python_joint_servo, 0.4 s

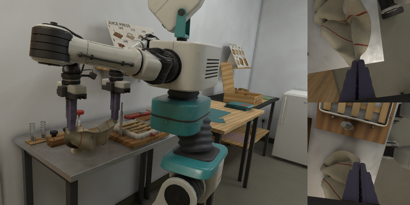R joints 107 -2 -103 100 -75 73 13, 325 81 150, 0 1 -100, -100 9 0, 2. L joints 114 70 -116 126 -86 82 132, 360 296 149, 1 0 -100, -98 20 -1, 2. Torso joints 359. Base. Camera -313 898 450, 47 -86 -21, -87 -49 7
right.servo_j([1.862, -0.038, -1.805, 1.744, -1.313, 1.282, 0.229])
right.gripper.move(0.002)
left.servo_j([1.990, 1.215, -2.030, 2.195, -1.496, 1.431, 2.307])
left.gripper.move(0.002)
torso.move(0.359)
base.move(0.000, 0.000, 0.000)

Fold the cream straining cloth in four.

right.servo_j([2.021, 0.006, -1.652, 1.763, -1.138, 1.411, 0.309])
right.gripper.move(0.001)
left.servo_j([2.154, 1.245, -1.887, 2.163, -1.283, 1.671, 2.294])
left.gripper.move(0.000)
